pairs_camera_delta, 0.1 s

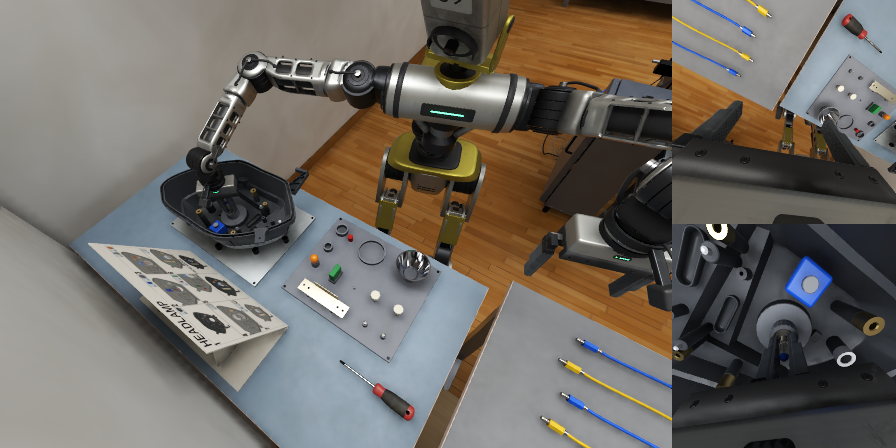R -346 -54 1010, 7 56 83, -98 18 -3, 13. L 369 83 485, 7 57 82, -94 -23 23, 110. Base. Camera 836, -7 -57 -82

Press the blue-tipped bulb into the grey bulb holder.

R: position x=+0 y=+3 z=+5 rotation rx=+0.0 ry=+0.0 rz=+0.0 grip=-12 | L: position x=+0 y=+0 z=+0 | base forward=+0 left=+0 turn_left=+0.0
